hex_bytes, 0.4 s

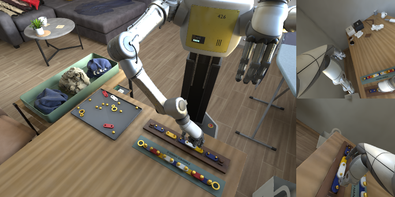R 214 805 499, 0 100 0, 80 0 -60, 46, tips 12 8 134, 16 93 135, 6 47 80, -10 43 71. L 253 281 411, 0 100 0, 37 0 93, 104, tips 9 10 133, 25 -112 135, 6 -113 135, -11 -113 131. Base. Camera 863, -1 71 71, 100 1 0

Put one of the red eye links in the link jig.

7FC7FD74E8008008008E3800800800800800800800800800800800800800800800800800800000800800800800800800800800800800800800800800800
